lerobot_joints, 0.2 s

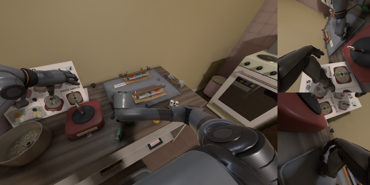R joints 32 40 -55 120 7 -79 37, 548 -70 9, 26 -27 -93, 87 48 10, 15, tips 17 24 108, 26 68 109, 6 44 75, -13 40 67. L joints 39 60 -21 123 67 -67 -25, 600 158 196, 51 10 -86, -31 95 -8, 96, tips 17 13 122, 29 -106 123, 6 -107 125, -18 -107 121. Torso joints 590. Base. Camera 125 -34 508, 65 -29 -70, -41 -91 0
{"right_j1.pos": 32.1, "right_j2.pos": 40.2, "right_j3.pos": -54.9, "right_j4.pos": 120.5, "right_j5.pos": 6.8, "right_j6.pos": -78.8, "right_j7.pos": 37.0, "right_grip.pos": 16, "right_thumb_x.pos": 17.4, "right_thumb_y.pos": 24.4, "right_thumb_z.pos": 107.8, "right_index_x.pos": 25.9, "right_index_y.pos": 68.0, "right_index_z.pos": 108.6, "right_middle_x.pos": 5.6, "right_middle_y.pos": 43.8, "right_middle_z.pos": 74.7, "right_ring_x.pos": -13.1, "right_ring_y.pos": 40.1, "right_ring_z.pos": 66.7, "left_j1.pos": 38.6, "left_j2.pos": 59.7, "left_j3.pos": -21.3, "left_j4.pos": 122.6, "left_j5.pos": 67.2, "left_j6.pos": -67.3, "left_j7.pos": -25.1, "left_grip.pos": 100, "left_thumb_x.pos": 16.9, "left_thumb_y.pos": 12.7, "left_thumb_z.pos": 122.0, "left_index_x.pos": 29.1, "left_index_y.pos": -106.0, "left_index_z.pos": 123.5, "left_middle_x.pos": 5.6, "left_middle_y.pos": -106.9, "left_middle_z.pos": 124.6, "left_ring_x.pos": -18.0, "left_ring_y.pos": -107.0, "left_ring_z.pos": 121.0, "t1.pos": 590.2, "forward.pos": 0.0, "left.pos": 0.0, "turn_left.pos": 0.0}

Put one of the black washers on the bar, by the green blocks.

{"right_j1.pos": 31.9, "right_j2.pos": 40.2, "right_j3.pos": -55.0, "right_j4.pos": 120.2, "right_j5.pos": 6.6, "right_j6.pos": -78.4, "right_j7.pos": 37.0, "right_grip.pos": 16, "right_thumb_x.pos": 17.4, "right_thumb_y.pos": 24.1, "right_thumb_z.pos": 107.9, "right_index_x.pos": 25.6, "right_index_y.pos": 68.2, "right_index_z.pos": 108.7, "right_middle_x.pos": 5.6, "right_middle_y.pos": 43.8, "right_middle_z.pos": 74.8, "right_ring_x.pos": -13.1, "right_ring_y.pos": 40.1, "right_ring_z.pos": 66.8, "left_j1.pos": 38.7, "left_j2.pos": 59.7, "left_j3.pos": -21.4, "left_j4.pos": 122.5, "left_j5.pos": 67.2, "left_j6.pos": -67.3, "left_j7.pos": -25.1, "left_grip.pos": 100, "left_thumb_x.pos": 16.8, "left_thumb_y.pos": 12.6, "left_thumb_z.pos": 122.0, "left_index_x.pos": 29.1, "left_index_y.pos": -105.9, "left_index_z.pos": 123.5, "left_middle_x.pos": 5.6, "left_middle_y.pos": -106.9, "left_middle_z.pos": 124.6, "left_ring_x.pos": -18.0, "left_ring_y.pos": -107.0, "left_ring_z.pos": 121.0, "t1.pos": 590.2, "forward.pos": 0.0, "left.pos": 0.0, "turn_left.pos": 0.0}
